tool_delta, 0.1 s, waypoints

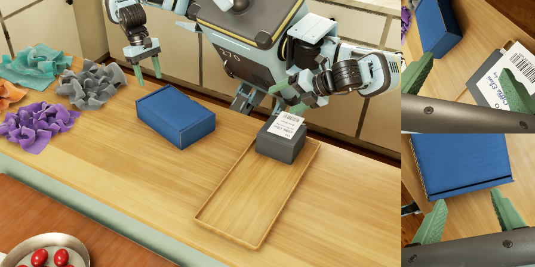R -178 867 1297, 21 94 -27, -75 -2 -66, 60. L 233 821 1108, -70 63 34, 67 74 1, 90. Base. Camera 987, -1 65 76, 100 1 0

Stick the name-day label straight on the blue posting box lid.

R500500500500500500500 L514558459515508529500 B500500500
